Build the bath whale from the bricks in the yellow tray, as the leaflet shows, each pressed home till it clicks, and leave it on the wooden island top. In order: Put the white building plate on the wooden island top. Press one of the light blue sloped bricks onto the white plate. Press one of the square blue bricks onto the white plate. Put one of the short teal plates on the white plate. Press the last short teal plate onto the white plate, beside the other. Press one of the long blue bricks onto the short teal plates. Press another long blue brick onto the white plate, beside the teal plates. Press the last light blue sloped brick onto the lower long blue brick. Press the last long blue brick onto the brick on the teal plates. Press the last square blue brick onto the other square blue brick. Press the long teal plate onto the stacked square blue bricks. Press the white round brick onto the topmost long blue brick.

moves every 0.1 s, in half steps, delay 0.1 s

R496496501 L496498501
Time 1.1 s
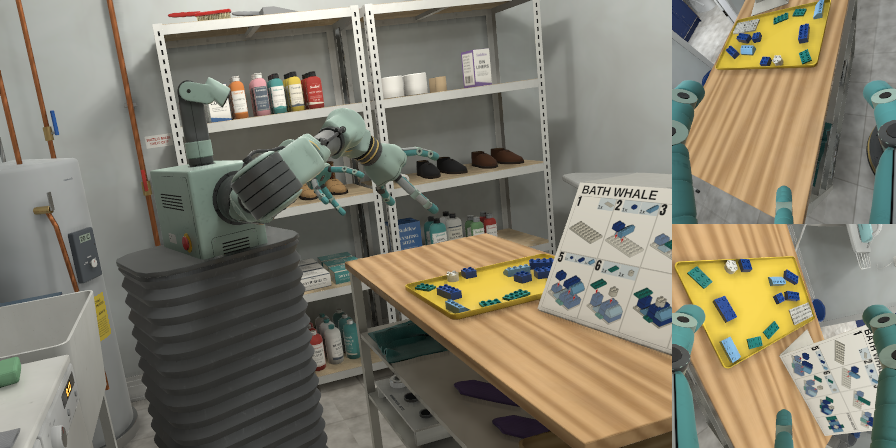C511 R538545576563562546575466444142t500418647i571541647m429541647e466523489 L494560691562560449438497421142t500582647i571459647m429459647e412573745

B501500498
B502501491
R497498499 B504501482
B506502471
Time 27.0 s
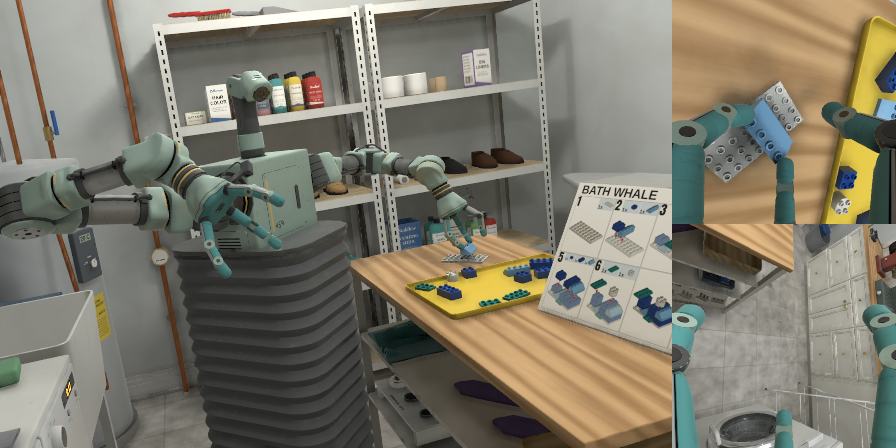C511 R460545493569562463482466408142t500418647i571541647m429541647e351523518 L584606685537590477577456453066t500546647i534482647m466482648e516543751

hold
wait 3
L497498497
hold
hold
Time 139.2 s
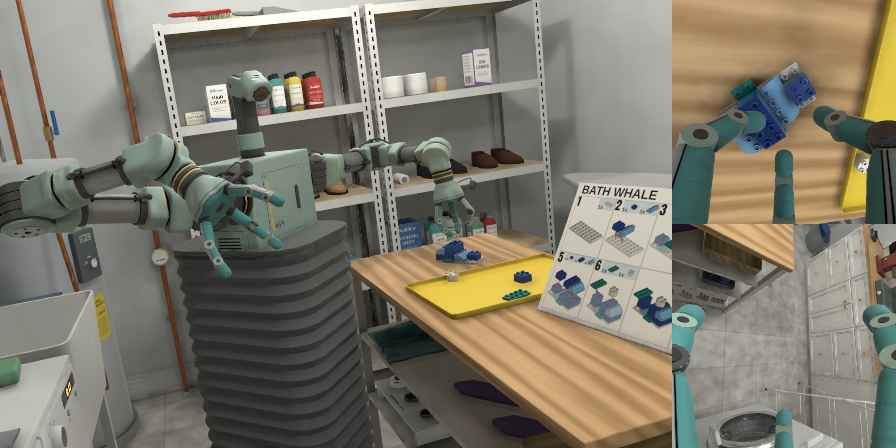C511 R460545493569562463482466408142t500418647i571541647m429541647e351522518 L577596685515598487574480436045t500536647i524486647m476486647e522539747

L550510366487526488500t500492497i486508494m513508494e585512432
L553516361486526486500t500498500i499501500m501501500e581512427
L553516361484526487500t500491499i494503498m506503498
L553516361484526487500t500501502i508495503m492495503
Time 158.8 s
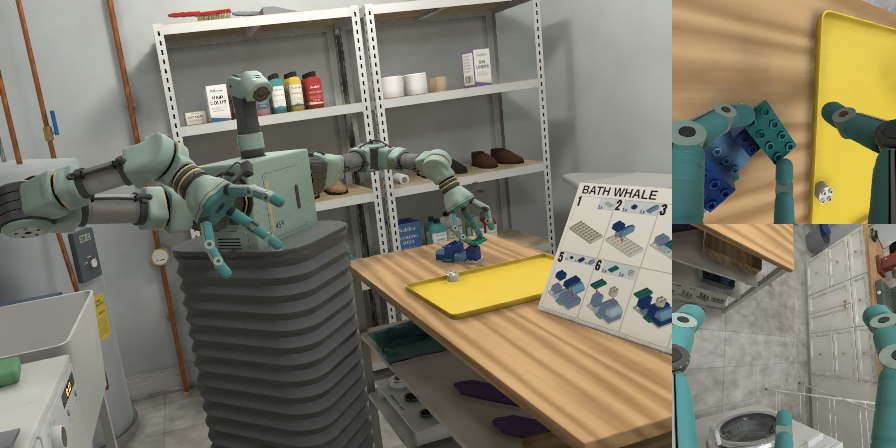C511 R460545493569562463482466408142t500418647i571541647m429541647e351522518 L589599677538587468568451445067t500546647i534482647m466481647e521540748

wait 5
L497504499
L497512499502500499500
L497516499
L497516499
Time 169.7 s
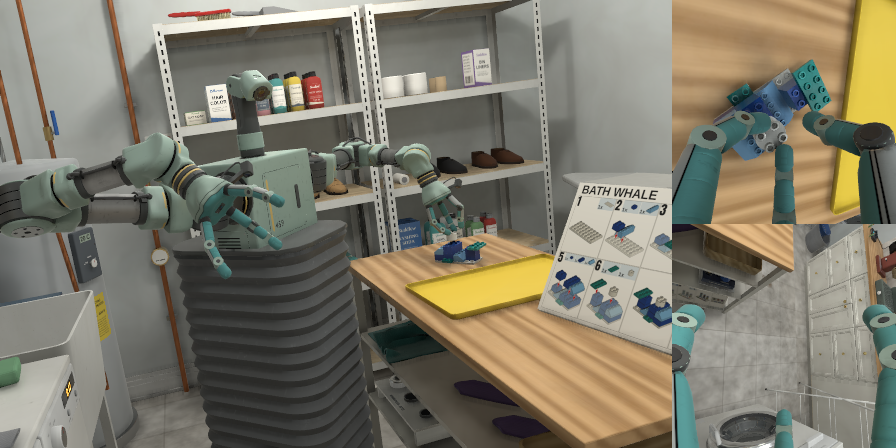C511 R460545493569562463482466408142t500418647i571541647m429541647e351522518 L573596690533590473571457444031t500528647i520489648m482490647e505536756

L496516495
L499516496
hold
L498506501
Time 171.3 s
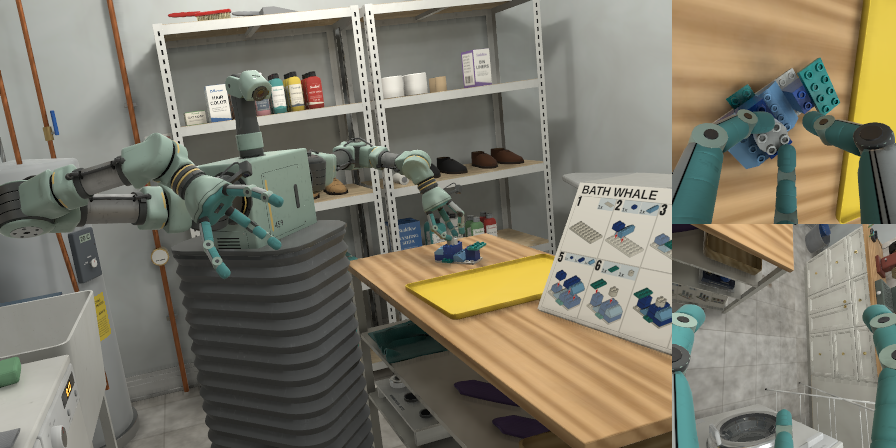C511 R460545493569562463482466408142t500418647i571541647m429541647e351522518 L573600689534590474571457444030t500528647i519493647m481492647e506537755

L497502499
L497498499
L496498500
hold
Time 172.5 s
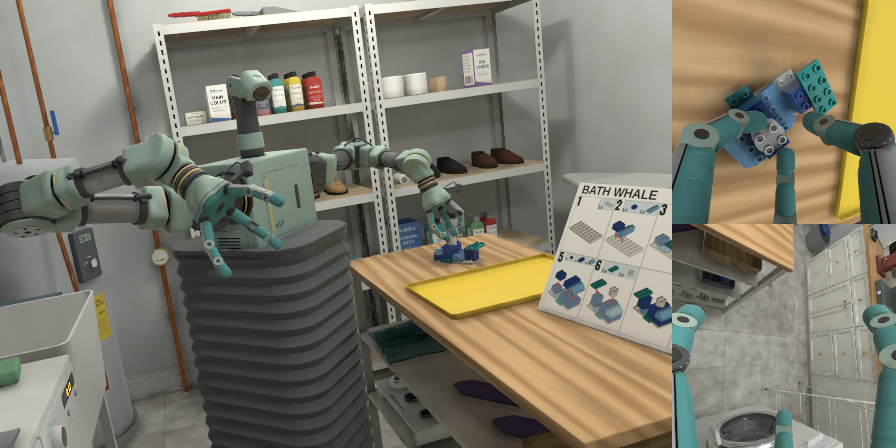C511 R460545493569562463482466408142t500418647i571541647m429541647e351522518 L573599689534590473571457444038t500528647i524487647m477488646e506536756

Lm499499500
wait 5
L498482501t500508500i507496500m493496500
L495464504t500517500i514492500m486491500
L487440510t500523500i520488500m480488500
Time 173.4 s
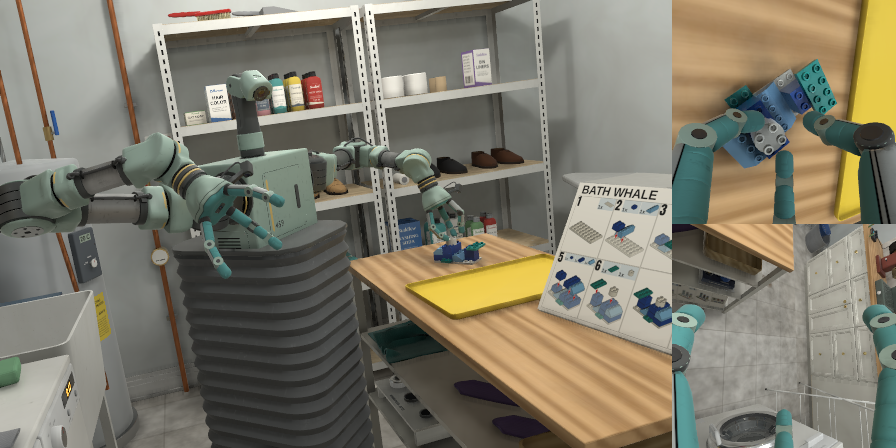C511 R460545493569562463482466408142t500418647i571541647m429541647e351522518 L573599689534590473571457444043t500529647i526485647m474486647e506536756

L475426518t500525500i522487500m478487500
L460420529
L450422537e435494521
L445426541
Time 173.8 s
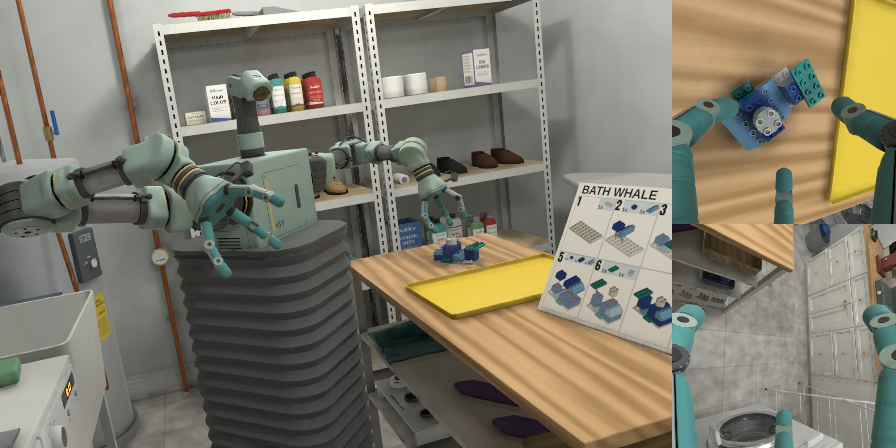C511 R460545493569562463482466408142t500418647i571541647m429541647e351522518 L570589691534590473571457444097t500557647i548472647m452472647e502535757

L445432541
L454442535
L464456527
L477472518
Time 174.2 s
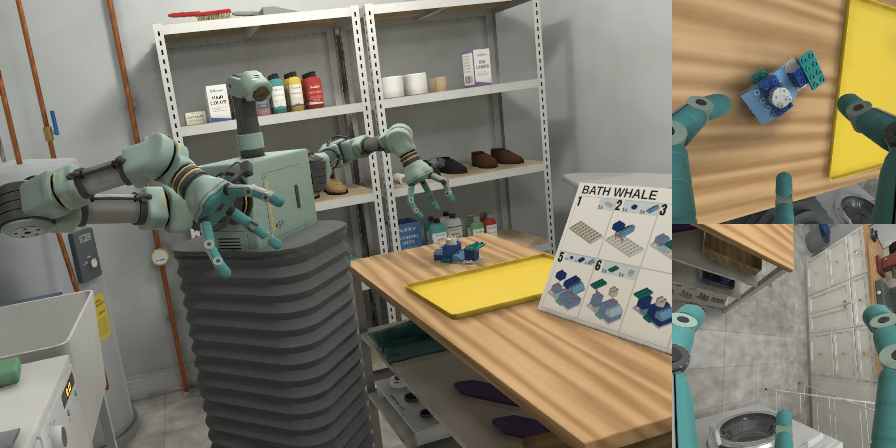C511 R460545493569562463482466408142t500418647i571541647m429541647e351522518 L562578698534590473571457444104t500560647i552470647m448470647e491534760

hold
hold
hold
hold
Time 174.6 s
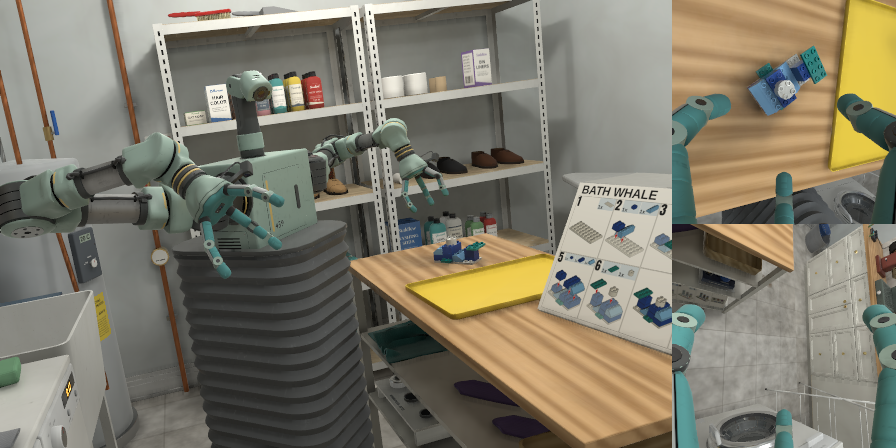C511 R460545493569562463482466408142t500418647i571541647m429541647e351522518 L559574700534590473571457444104t500560647i552470647m448470647e487533761

hold
hold
hold
hold
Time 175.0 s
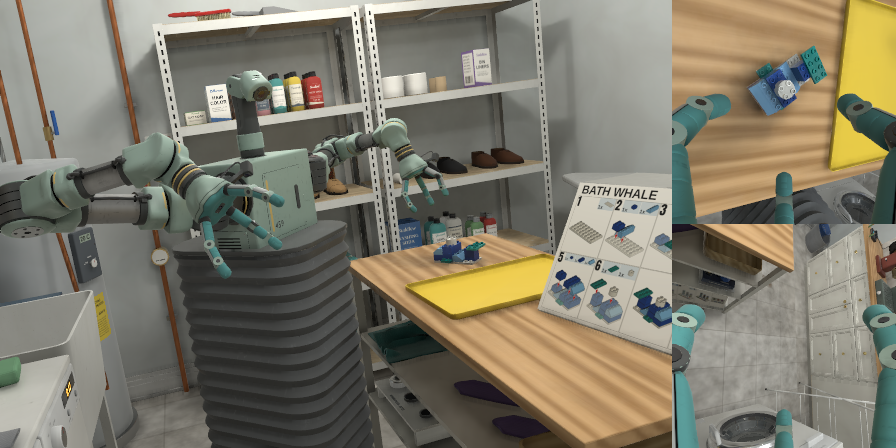C511 R460545493569562463482466408142t500418647i571541647m429541647e351522518 L559574700534590473571457444104t500560647i552470647m448470647e487533761

hold
hold
hold
hold
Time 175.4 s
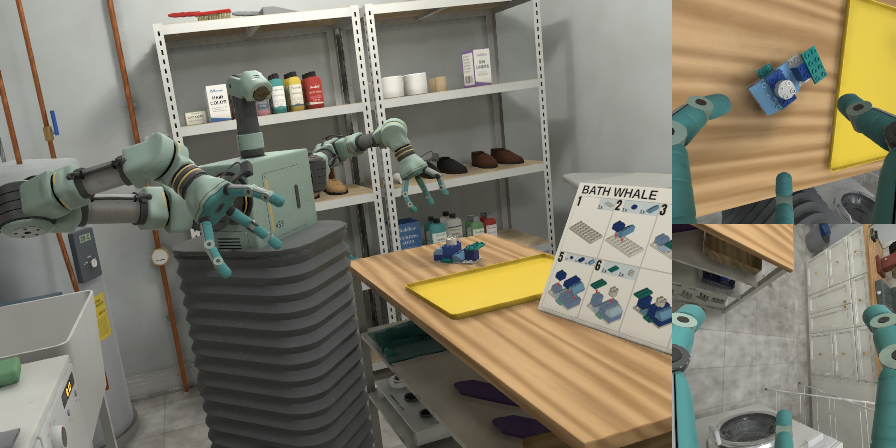C511 R460545493569562463482466408142t500418647i571541647m429541647e351522518 L559574700534590473571457444104t500560647i552470647m448470647e487533761

done
